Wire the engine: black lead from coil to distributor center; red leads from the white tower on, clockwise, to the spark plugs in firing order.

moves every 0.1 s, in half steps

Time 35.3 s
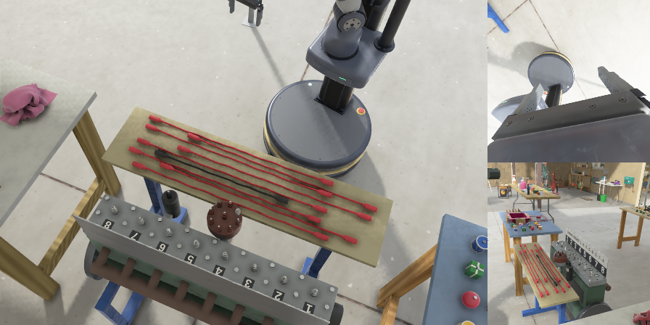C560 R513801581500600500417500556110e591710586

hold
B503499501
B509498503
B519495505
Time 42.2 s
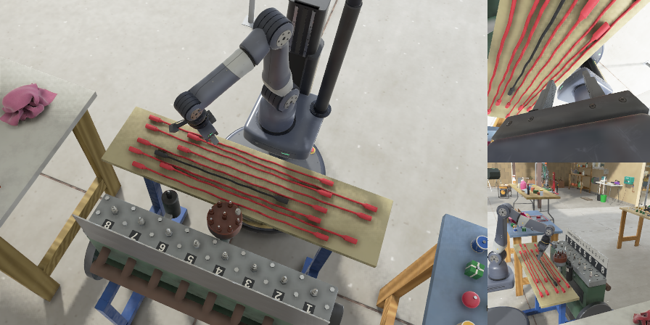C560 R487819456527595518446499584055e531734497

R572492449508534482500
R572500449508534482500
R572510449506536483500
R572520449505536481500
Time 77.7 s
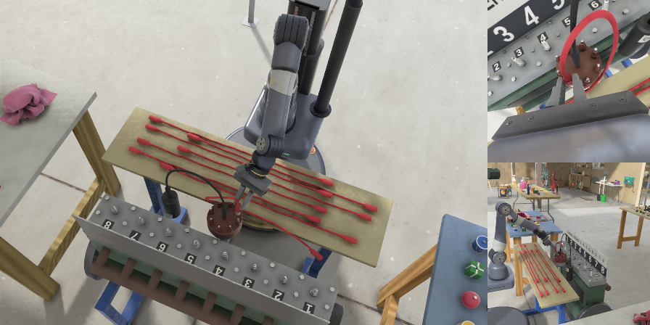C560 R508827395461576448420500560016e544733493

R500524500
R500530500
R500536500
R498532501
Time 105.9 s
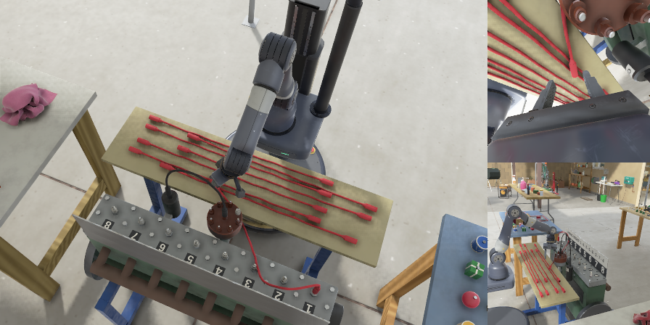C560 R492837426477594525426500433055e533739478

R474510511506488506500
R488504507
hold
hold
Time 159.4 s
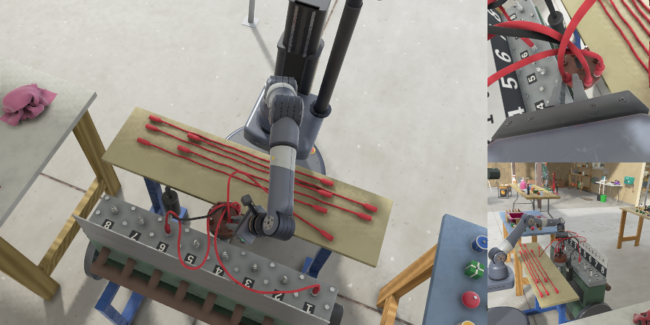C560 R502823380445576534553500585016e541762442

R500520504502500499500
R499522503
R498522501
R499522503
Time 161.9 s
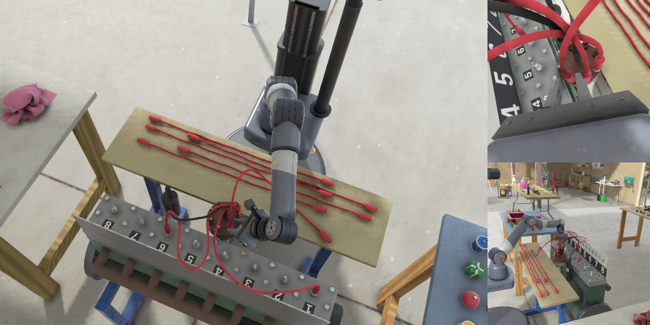C560 R504827378445576534553500585027e542764441

R540462497498484501500
R546466508498474501500
R546478524497468499500
R543490535497466499500
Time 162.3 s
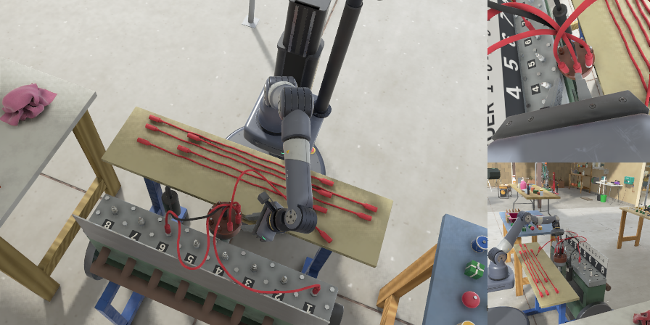C560 R515819379439576523537502593027e548756448

R536494542500464496500
R527498542501464495500
R521498543500464493500
R518498543500464493500
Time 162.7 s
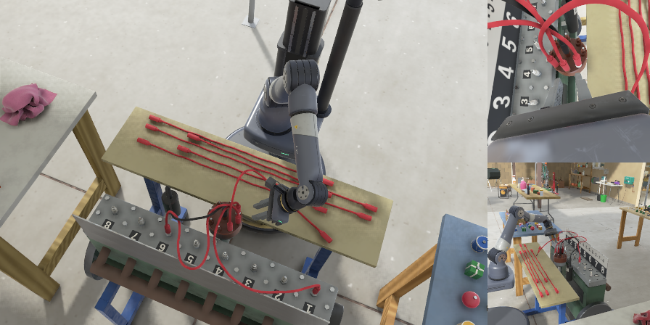C560 R521819388438578506511501599027e551744464

R520498546500464493500
R528500548501468490528
R554502545502480483500
R578506538503496477500
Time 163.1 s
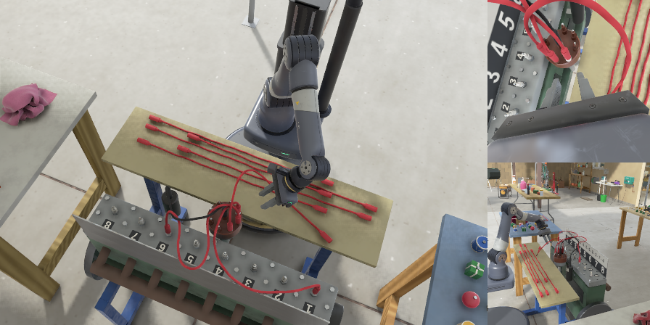C560 R529819398444583493488501599039e551737479

R576510523504508472500
R564512507504516467500
R553514495501518467500
R544514493501520467500
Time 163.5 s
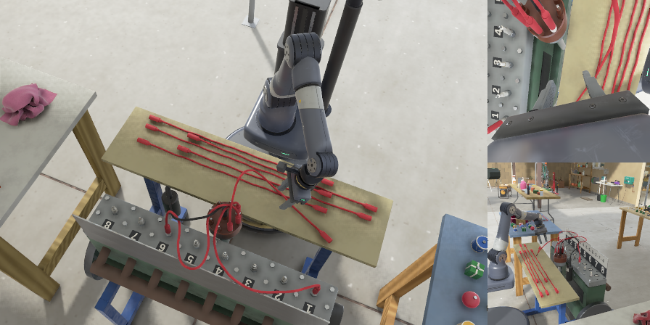C560 R544822400464593499497500600055e552737479

R540514493500520468500
R538514490498520469500
R536514491496522470500
R533512490495522468500
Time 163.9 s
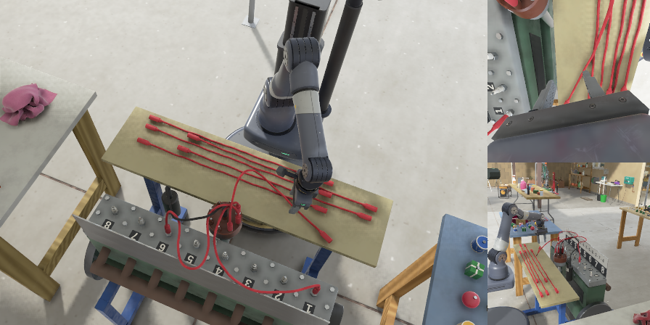C560 R552825398484599502510500599055e551739476

R532512491495520468500
R533514490494520469500
R533514490492522470500
R532514488490522471500
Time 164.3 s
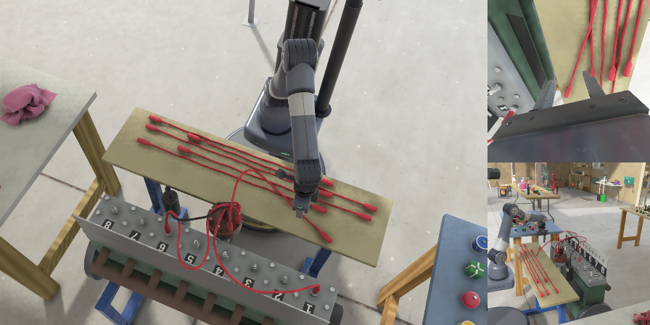C560 R560828395509600497528500596055e549739475

R531514489490520471500
R531512489488520472500
R531512489486522471500
R530514487486522471500
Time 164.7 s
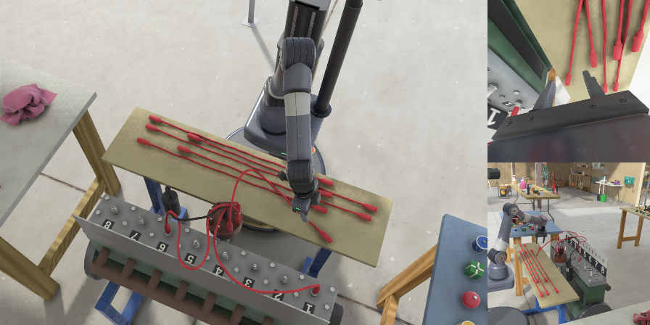C560 R567831392529595486543500590055e548738476

R530514487484520472500
R531514486483520475500
R531514486483522475500
R531514486482520473500
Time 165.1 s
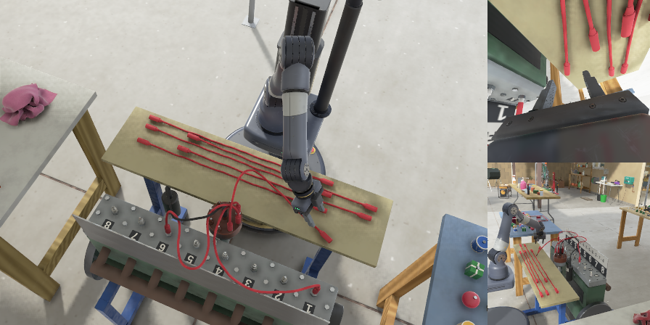C560 R574835389543585470557501582055e547738477

R528516484480520474500
R527514482480522477500
R523512480482520481500
R517512481485518483500
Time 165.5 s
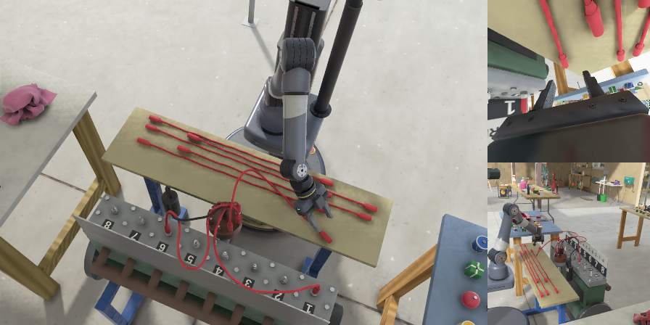C560 R580838385551571451569501573055e548739475

R510510485489514485500
R506504490492510491500
R501500495
hold
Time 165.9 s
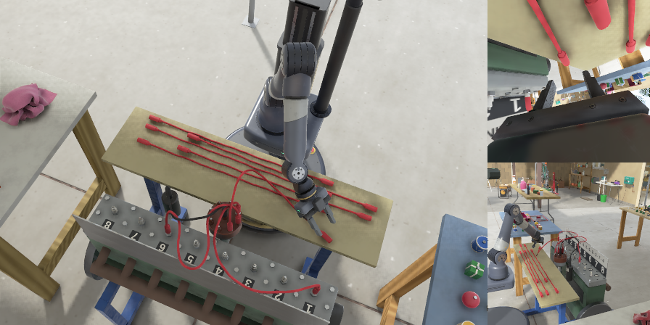C560 R582840382552564443574500567055e549740472

hold
hold
R502508499499500498475
R502520496
R504534495497500499500
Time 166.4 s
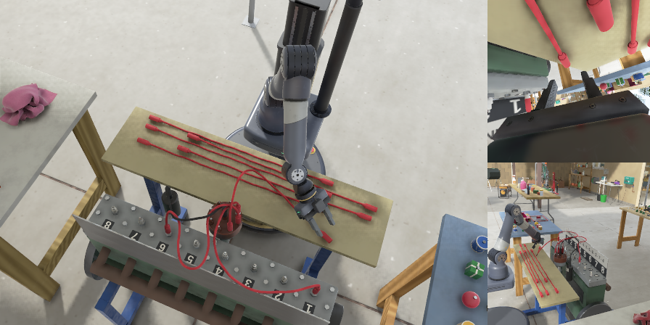C560 R582842381552564443574500567045e549741470

R504542495497500499500
R503542498
R500532500
R499520503
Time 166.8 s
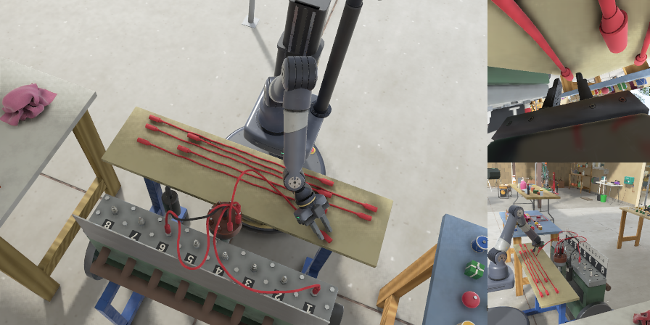C560 R583850380552563442574500567030e549745463

R499514503
hold
hold
R498498501
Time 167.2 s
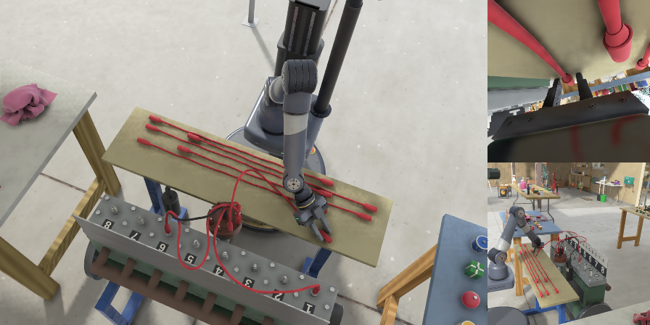C560 R583852381552563442574500567030e549746462

R498498501500500500470
hold
hold
hold
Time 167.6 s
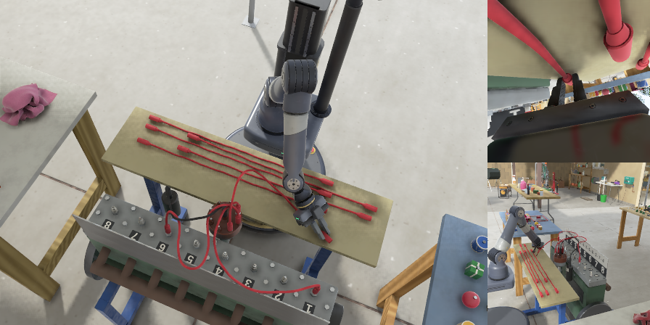C560 R583852380552563442574500567017e549746462

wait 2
R498490501
R498476501
R497460499503494501500
R493448495507486508500
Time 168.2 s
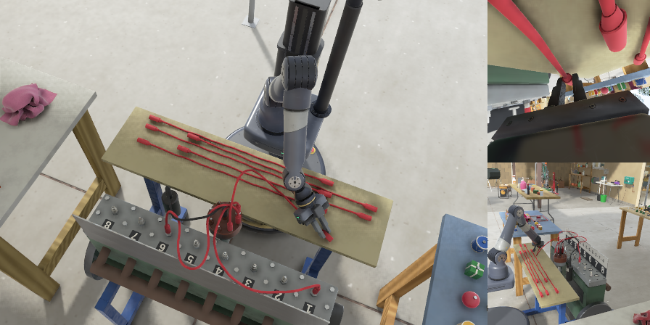C560 R583849380552563443574500568017e549744465

R488448491513480514500
R484460488517478518500
R481472488518476522500
R481478488516474523500
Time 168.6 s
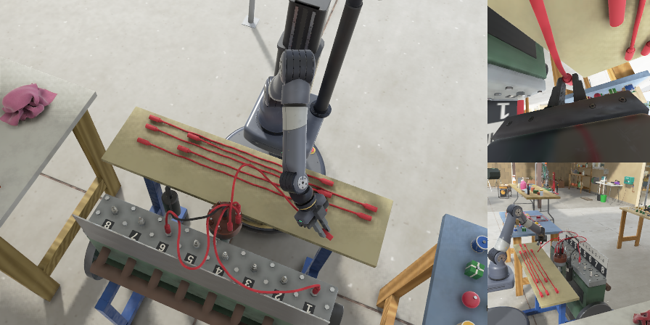C560 R580839378552576460561500579017e548742467

R482478489516474523500
R481480488517476525500
R481480488515476526500
R481480488512474525500
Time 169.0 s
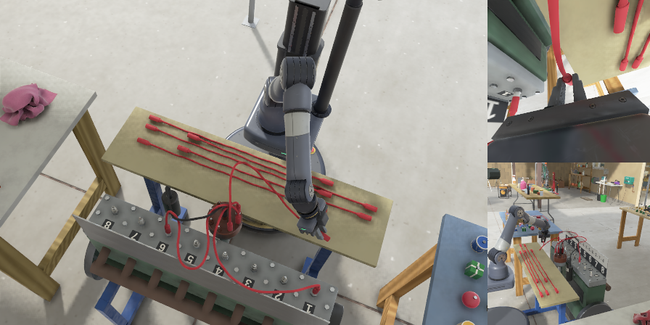C560 R577835375544587477547500588017e548745463

R481480488511474526500
R481480488511476526500
R483480487509476527500
R483480487506474526500
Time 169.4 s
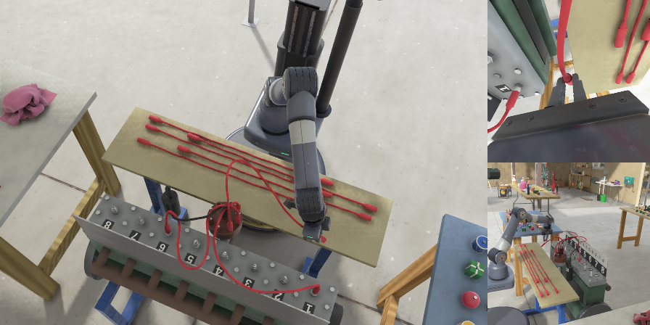C560 R572831372526596492528500596017e551749457

R481480488507474528500
R481482488504476527500
R479482484503476529500
R479482484503474529500
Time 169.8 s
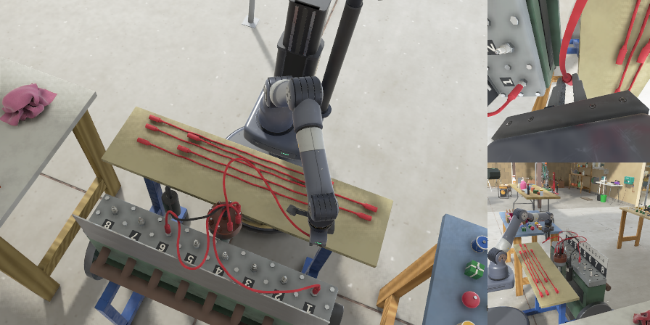C560 R569827369509600499511500599017e554753451

R478484483501474530500
R476488482498476529500
R475490480497476527500
R471492478497474527500
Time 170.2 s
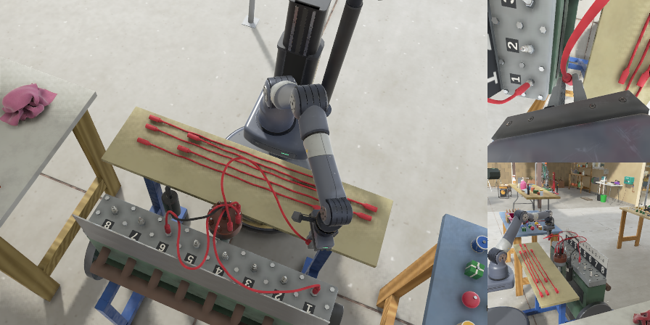C560 R563824364485599498490500600017e557757448

R470494476496476528500
R469494474494476529500
R468496472491474528500
R467496471491474528500
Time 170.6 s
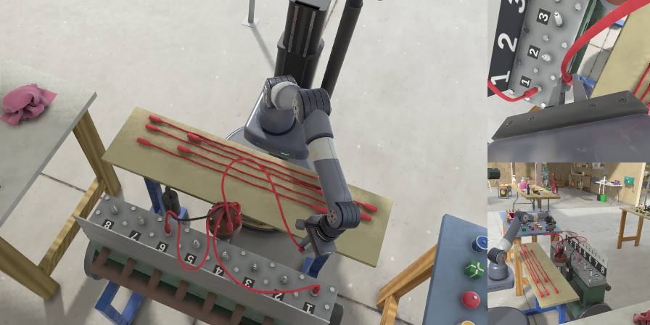C560 R558824359468594491474500597017e560759446

R466498466490476527500
R466500462489476525500
R466504457487476526500
R467508452488476523500
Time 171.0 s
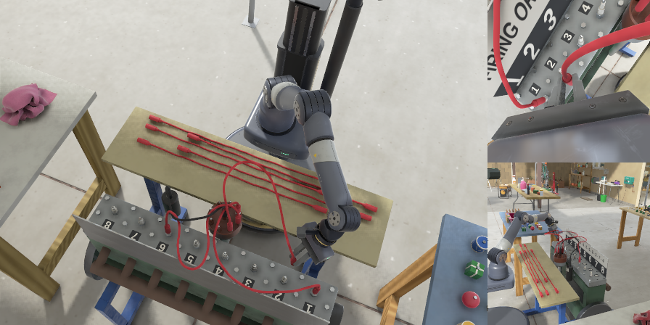C560 R550824350453585477457501590017e560760445

R474510455490482519500
R479508468494488513500
R491504484497494506500
R495500496
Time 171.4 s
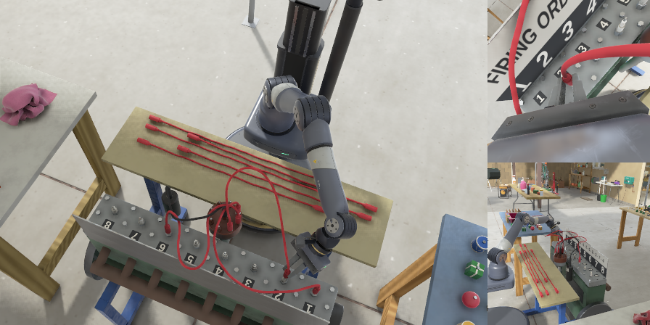C560 R545826341446577466446499584017e560763442

R498498501498498501500
hold
hold
hold
hold
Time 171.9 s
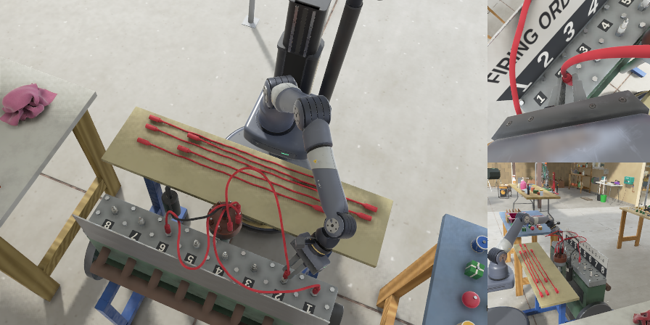C560 R545826341446576465445500584017e560763443

R499504503
R499512503
R499518503
R499520503
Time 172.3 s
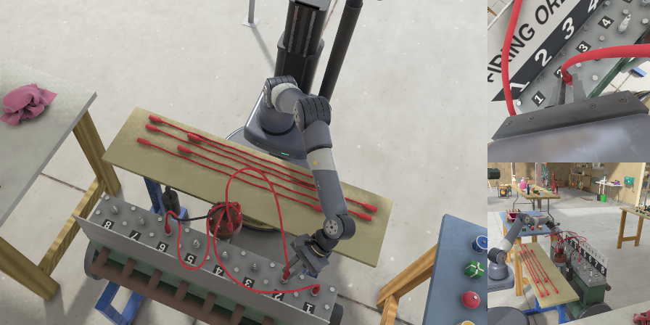C560 R545829341446576465446500584017e560764442

R499520503
R499520503
R499520503
R499526503
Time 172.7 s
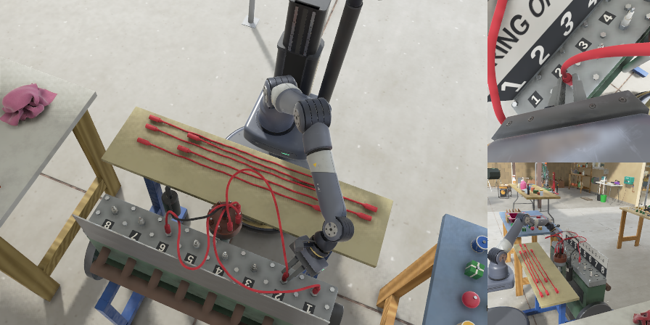C560 R545833341445576464446500584017e561764441

R499528503
R499534503
R499530503
R499526503
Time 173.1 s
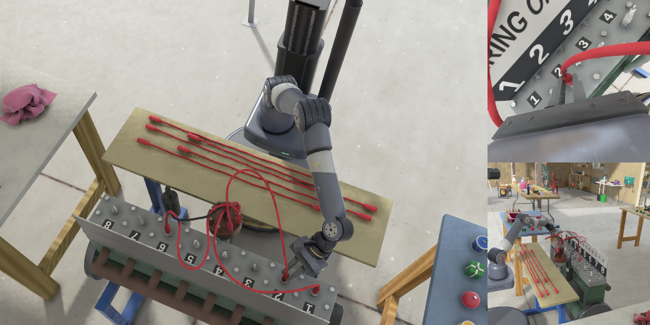C560 R545834341445575464446501584017e561765441

R499516503
R499504503
R499500503
R499496503
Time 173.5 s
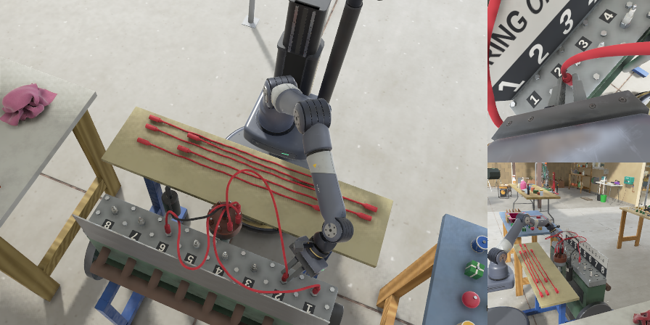C560 R545834341445576465446500584017e561765441

hold
hold
hold
R499498503499500498510
hold
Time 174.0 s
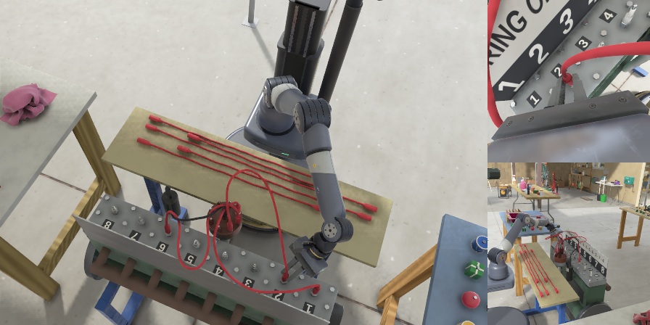C560 R545834341446576465446500584022e561765441

hold
hold
R499496503
R507488508
R514476513
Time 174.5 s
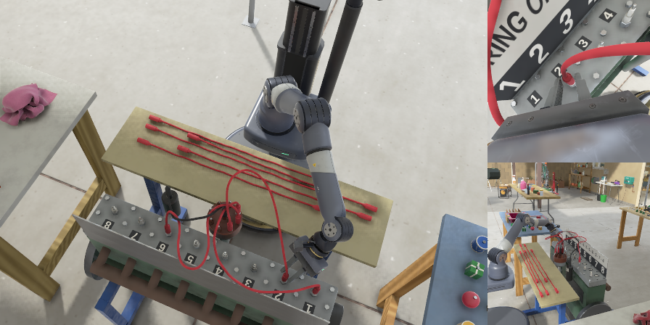C560 R546833342446577465446500584027e561764442

R524464525502504496500
R528456537505508493500
R522460542508514486500
R515472542510522478500
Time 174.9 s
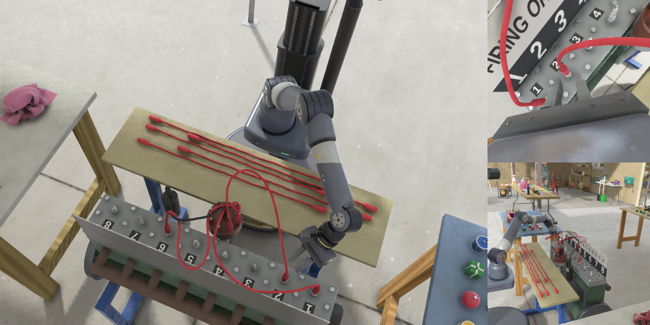C560 R551825348449581470451500587027e562760446

R514484540513526474500
R517490537512526472500
R523496535510526473500
R528498537510524473500
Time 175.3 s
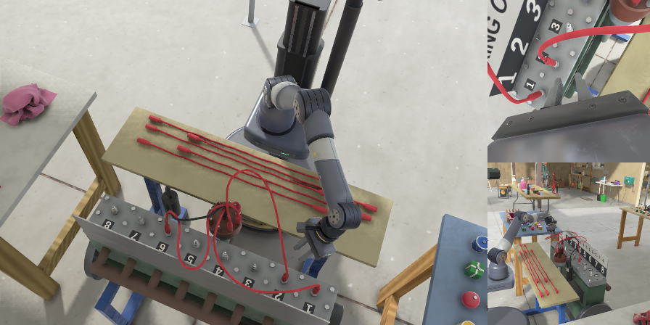C560 R555823356462591486468501595027e560759446

R532500535509524472500
R531500533506526471500
R529502530504526472500
R526504529504524472500
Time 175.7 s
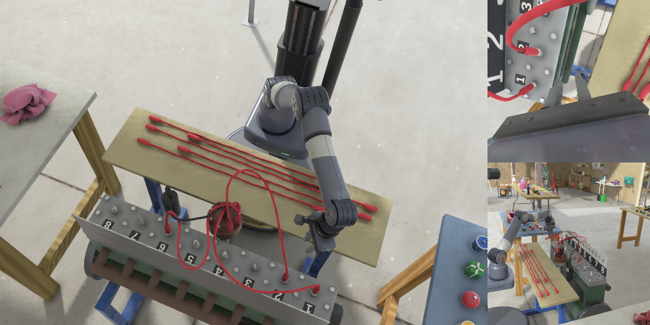C560 R562824363480598497487501599027e558758447

R524508525503524470500
R523508524501526469500
R522512522499526470500
R521512520497524471500
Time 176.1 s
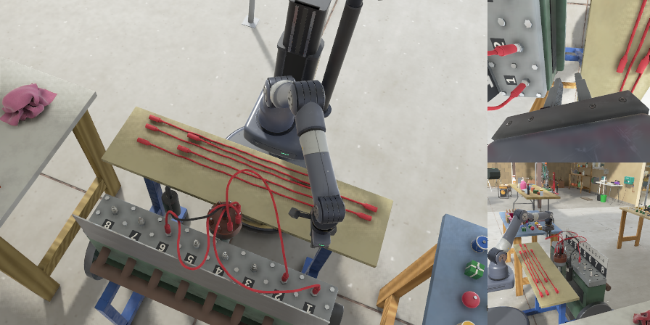C560 R567826368502600499505500600027e555754451

R518514519497524471500
R516510519496524473500
R517506518495524471500
R517502518493526472500
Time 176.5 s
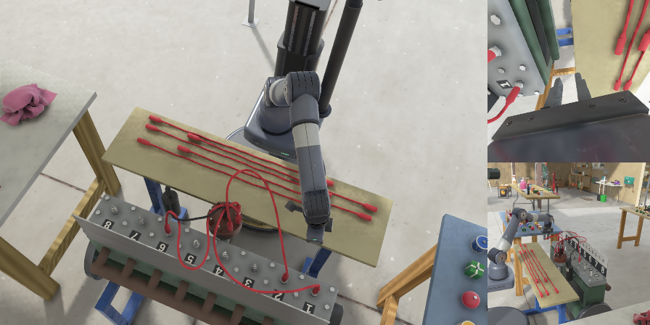C560 R572829371523597494523500597027e551750456

R518500527491526473500
R520498539490522471528
R522502566489516469500
R523510591486510469500
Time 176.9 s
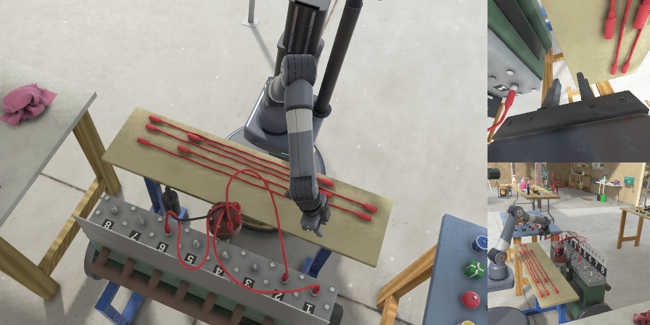C560 R576830380542589483539500592038e548742467

R517520597485504467500
R510532593485500467500
R503536581486498469500
R502532571487498470500
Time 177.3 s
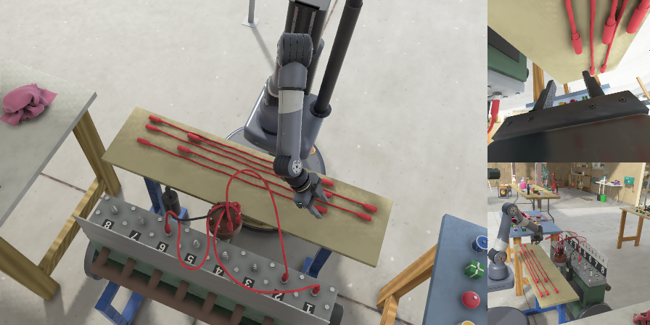C560 R579836399561574472541500591055e545737479

R501524550492498479500
R501514530495498487500
R501506513
R499502505
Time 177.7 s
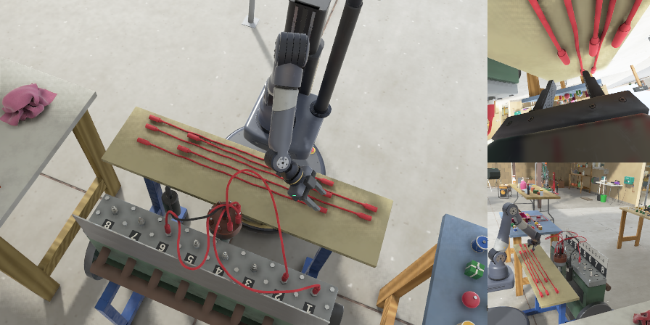C560 R579839406569565469540500592055e544737479

hold
hold
hold
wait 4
R502510499499498498475
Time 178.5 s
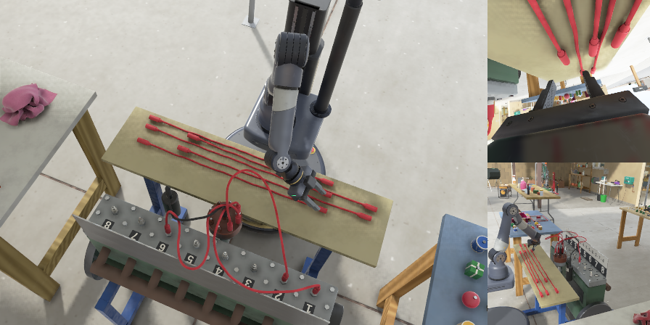C560 R579840406569566470540500592054e544737479

R503522498500496496500
R505536497
R503544498498498497500
R503540501
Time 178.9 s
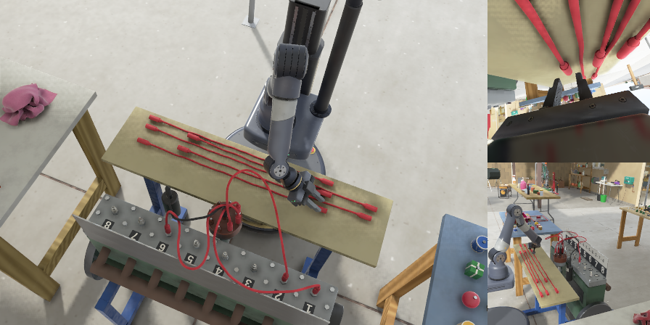C560 R580848406572563471538500593030e543740471

R500532500
R501522502
R501514502
R499506503
